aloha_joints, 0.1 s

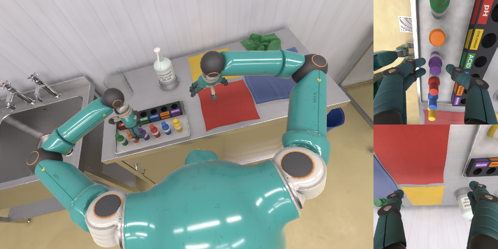R joints 88 55 -53 119 75 -100 -10, 460 -119 1079, 43 1 -90, 0 100 1, 126, tips 0 -75 146, 12 74 147, -12 74 147. L joints 73 69 -53 117 -89 97 64, 403 228 988, 1 0 -100, 100 0 1, 40, tips 0 29 145, 12 -28 147, -12 -28 147. Torso joints 483. Base. Camera -56 -32 1665, 53 5 -85, -18 -97 -18
[1.280, 1.197, -0.925, 2.038, -1.545, 1.690, 1.113, 0.32, 0.000, 0.029, 0.145, 0.012, -0.028, 0.147, -0.012, -0.028, 0.147, 1.530, 0.952, -0.923, 2.085, 1.306, -1.746, -0.182, 1.00, 0.000, -0.075, 0.146, 0.012, 0.074, 0.147, -0.012, 0.074, 0.147, 0.483, 0.000, 0.000, 0.000]

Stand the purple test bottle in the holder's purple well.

[1.281, 1.197, -0.925, 2.037, -1.545, 1.690, 1.113, 0.24, 0.000, 0.024, 0.145, 0.012, -0.023, 0.147, -0.012, -0.023, 0.147, 1.530, 0.952, -0.923, 2.085, 1.306, -1.746, -0.183, 1.00, 0.000, -0.075, 0.146, 0.012, 0.074, 0.147, -0.012, 0.074, 0.147, 0.483, 0.000, 0.000, 0.000]
